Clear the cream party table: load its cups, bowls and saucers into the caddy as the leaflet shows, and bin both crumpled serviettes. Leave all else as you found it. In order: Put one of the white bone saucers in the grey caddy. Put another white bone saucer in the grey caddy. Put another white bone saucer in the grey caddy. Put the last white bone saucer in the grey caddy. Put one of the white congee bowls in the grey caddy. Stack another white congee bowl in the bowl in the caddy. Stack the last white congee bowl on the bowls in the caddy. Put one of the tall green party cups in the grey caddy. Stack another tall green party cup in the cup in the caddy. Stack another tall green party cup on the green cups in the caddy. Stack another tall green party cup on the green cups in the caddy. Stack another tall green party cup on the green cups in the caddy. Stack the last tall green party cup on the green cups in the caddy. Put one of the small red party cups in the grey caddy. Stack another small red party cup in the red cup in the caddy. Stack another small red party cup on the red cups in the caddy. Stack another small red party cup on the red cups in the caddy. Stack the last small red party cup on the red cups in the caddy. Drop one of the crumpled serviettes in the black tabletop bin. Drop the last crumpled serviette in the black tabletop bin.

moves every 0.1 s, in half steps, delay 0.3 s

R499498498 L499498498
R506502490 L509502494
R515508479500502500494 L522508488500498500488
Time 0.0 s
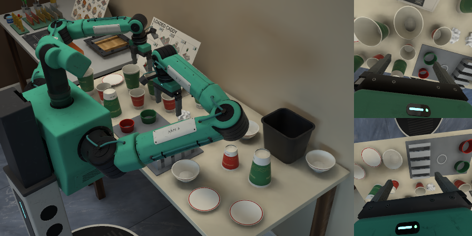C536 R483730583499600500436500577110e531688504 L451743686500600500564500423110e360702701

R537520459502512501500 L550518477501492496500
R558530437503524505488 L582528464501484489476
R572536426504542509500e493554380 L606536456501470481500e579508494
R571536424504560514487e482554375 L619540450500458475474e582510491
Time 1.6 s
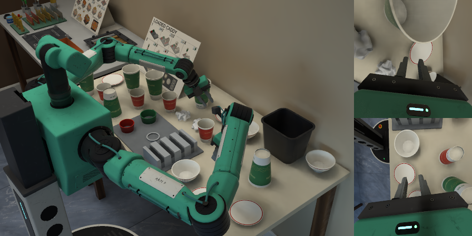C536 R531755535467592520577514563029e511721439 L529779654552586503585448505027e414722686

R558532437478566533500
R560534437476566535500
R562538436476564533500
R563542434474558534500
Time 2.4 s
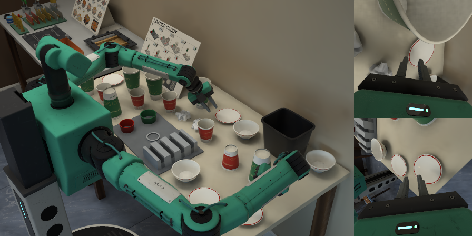C536 R558772506448579532572561468022e508724436 L531782654553585504585447506027e415724686

R505526495498502499500
R498510501
hold
hold
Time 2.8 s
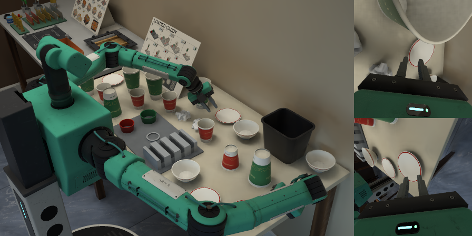C536 R565782499446577534565564458022e511725439 L531782654553585504585447506027e415724686

R498496501
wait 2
R496494501 L496496501
R496492501
hold
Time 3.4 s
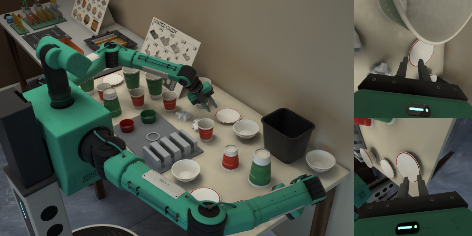C536 R565782499447578533566563458022e511725439 L531782654553585504585447506027e415724686

L496498499
hold
hold
L500508500
L506522498
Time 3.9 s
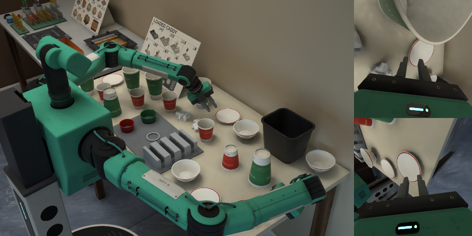C536 R565782500447578533566563458022e511725439 L530782654553585504585447506027e415724686

L512536497
L518544497
L522540496
L524526498
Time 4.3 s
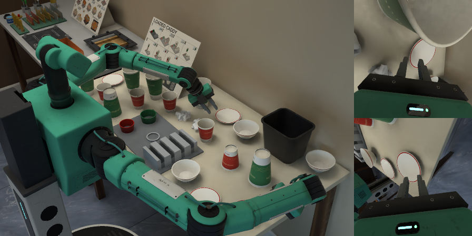C536 R565782500447578533566563458022e511725439 L532787653553585503585447506027e416727685

L519512501e524508481
L515504500500500500473e517502485
L511502501e515502488
hold
